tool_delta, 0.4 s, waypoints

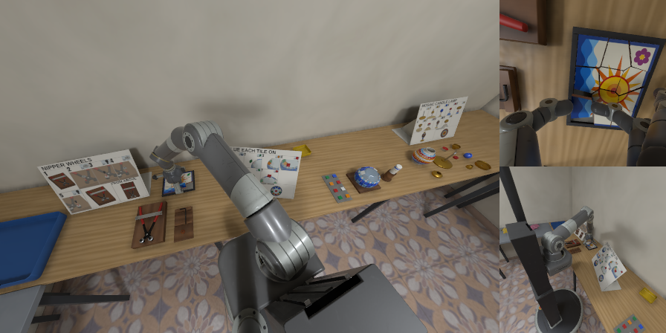R -422 881 527, 0 100 0, -30 0 95, 28, tips 0 -28 158, 30 121 160, 0 23 160, -30 119 162. Base. Head -25 53. Camera 922, 0 79 61, 100 0 0

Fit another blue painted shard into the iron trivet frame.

R500500512501502505486t500509495i500500500m500485493r500500500 B500500500 E501500
